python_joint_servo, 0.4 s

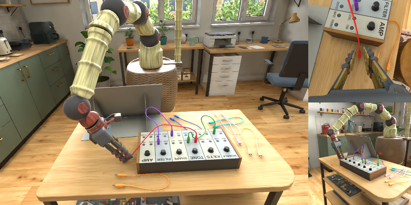R joints 20 51 26 59 24 64 40, 677 -129 55, -14 44 -89, 96 27 -1, 26. Torso joints 246. Base. Camera 1210 -8 576, -88 1 -48, 3 100 -4
arm.servo_j([0.352, 0.883, 0.446, 1.029, 0.421, 1.116, 0.700])
arm.gripper.move(0.026)
torso.move(0.246)
base.move(0.000, 0.000, 0.000)

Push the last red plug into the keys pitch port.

arm.servo_j([0.346, 0.902, 0.455, 1.024, 0.436, 1.099, 0.683])
